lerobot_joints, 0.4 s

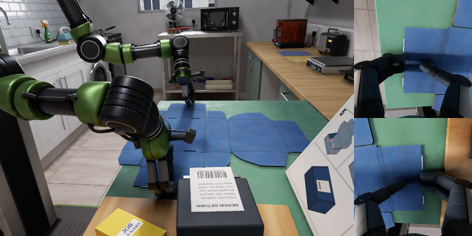R joints 18 13 80 46 -96 73, 567 -273 4, 19 8 -98, 0 -100 -8, 27, tips 0 -22 129, 12 21 130, -12 22 130. L joints 12 13 81 46 -94 75, 575 230 3, 19 -8 -98, -3 -100 8, 26, tips 0 21 129, 12 -21 131, -12 -22 130. Torso joints 650. Base. Camera 656 -733 351, -13 91 -38, 99 12 -5
{"right_j1.pos": 17.7, "right_j2.pos": 13.0, "right_j3.pos": 80.2, "right_j4.pos": 46.0, "right_j5.pos": -96.5, "right_j6.pos": 72.9, "right_grip.pos": 21, "right_thumb_x.pos": 0.0, "right_thumb_y.pos": -22.0, "right_thumb_z.pos": 129.3, "right_index_x.pos": 11.5, "right_index_y.pos": 21.1, "right_index_z.pos": 130.4, "right_middle_x.pos": -11.5, "right_middle_y.pos": 22.4, "right_middle_z.pos": 130.3, "left_j1.pos": 12.3, "left_j2.pos": 12.8, "left_j3.pos": 80.6, "left_j4.pos": 45.8, "left_j5.pos": -93.9, "left_j6.pos": 75.2, "left_grip.pos": 20, "left_thumb_x.pos": 0.0, "left_thumb_y.pos": 21.4, "left_thumb_z.pos": 129.3, "left_index_x.pos": 11.5, "left_index_y.pos": -20.6, "left_index_z.pos": 130.8, "left_middle_x.pos": -11.5, "left_middle_y.pos": -21.9, "left_middle_z.pos": 130.1, "t1.pos": 649.8, "forward.pos": 0.0, "left.pos": 0.0, "turn_left.pos": 0.0}

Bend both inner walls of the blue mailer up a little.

{"right_j1.pos": 17.7, "right_j2.pos": 12.9, "right_j3.pos": 83.3, "right_j4.pos": 48.4, "right_j5.pos": -99.2, "right_j6.pos": 75.2, "right_grip.pos": 21, "right_thumb_x.pos": 0.0, "right_thumb_y.pos": -22.8, "right_thumb_z.pos": 130.1, "right_index_x.pos": 11.5, "right_index_y.pos": 20.6, "right_index_z.pos": 130.5, "right_middle_x.pos": -11.5, "right_middle_y.pos": 19.9, "right_middle_z.pos": 131.6, "left_j1.pos": 12.5, "left_j2.pos": 12.6, "left_j3.pos": 83.5, "left_j4.pos": 48.7, "left_j5.pos": -96.3, "left_j6.pos": 77.7, "left_grip.pos": 21, "left_thumb_x.pos": 0.0, "left_thumb_y.pos": 22.4, "left_thumb_z.pos": 129.2, "left_index_x.pos": 11.5, "left_index_y.pos": -20.6, "left_index_z.pos": 130.9, "left_middle_x.pos": -11.5, "left_middle_y.pos": -20.7, "left_middle_z.pos": 132.3, "t1.pos": 649.6, "forward.pos": 0.0, "left.pos": 0.1, "turn_left.pos": 0.0}
